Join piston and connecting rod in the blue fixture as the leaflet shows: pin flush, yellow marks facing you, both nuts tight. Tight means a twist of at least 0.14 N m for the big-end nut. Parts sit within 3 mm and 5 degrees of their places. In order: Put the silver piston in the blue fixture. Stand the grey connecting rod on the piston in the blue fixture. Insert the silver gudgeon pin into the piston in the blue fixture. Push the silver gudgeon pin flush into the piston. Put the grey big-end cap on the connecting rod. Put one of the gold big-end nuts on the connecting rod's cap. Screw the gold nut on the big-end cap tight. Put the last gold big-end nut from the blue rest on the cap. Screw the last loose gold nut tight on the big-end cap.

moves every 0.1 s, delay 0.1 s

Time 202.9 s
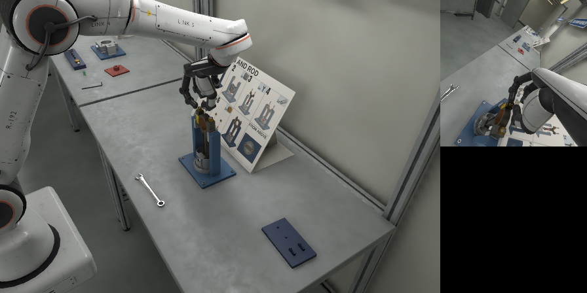C538 R485640478501600501447500585000t514555655i535576658m509563607r486558595l469556585e427545394

Rt508502498i496498497
Rt508502498i495498497
Rt508503498i495497498
Rt507504498i495497498
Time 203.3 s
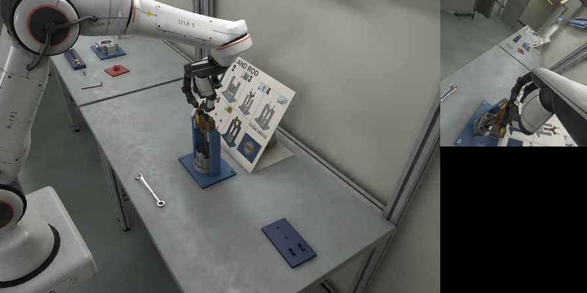C538 R485640478501600501447500585000t522552656i528579657m509563607r486558595l469556585e427545394

Rt506504498
Rt505505497
Rt502498499i499503500
Rt502495499i499505500
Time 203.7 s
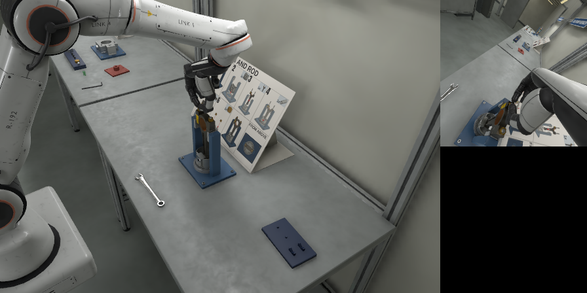C538 R485641478501600501447500585000t526551655i526580657m509563607r486558595l469556585e427545394

Rt499495500i500505500
Rt494498500i505502500
Rt488503500i510498500
Rt487506500i512494500
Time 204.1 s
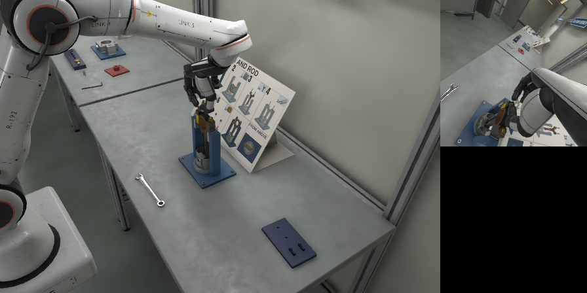C538 R485641478501600501447500585002t517549655i534582657m509563607r486558595l469556585e427545394

Rt491507500i507494500
Rt498506499i501494499
Rt504506499i497494498
Rt506506499i496494498
